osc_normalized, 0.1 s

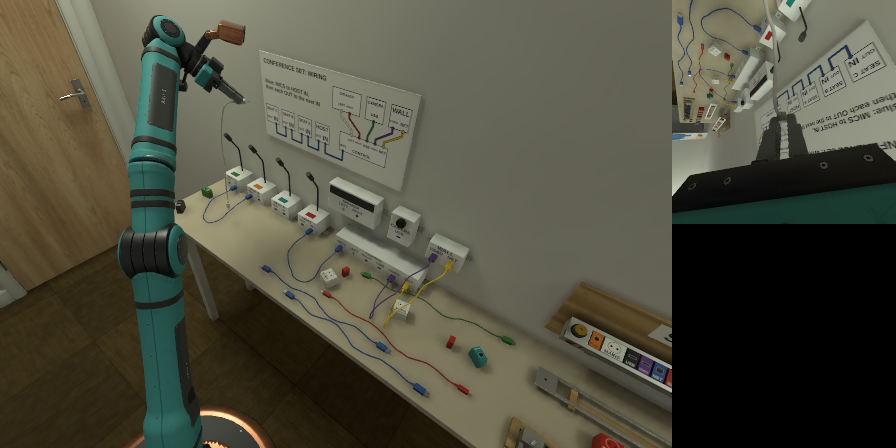R 628 536 522, 62 -39 -68, 52 85 0, 11. Base. Camera 180 -367 880, 53 54 -65, 74 -67 5

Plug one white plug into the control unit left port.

[0.000, 0.000, 0.000, 0.000, 0.000, 0.000, 1.00, 0.000, 0.000, 0.000]
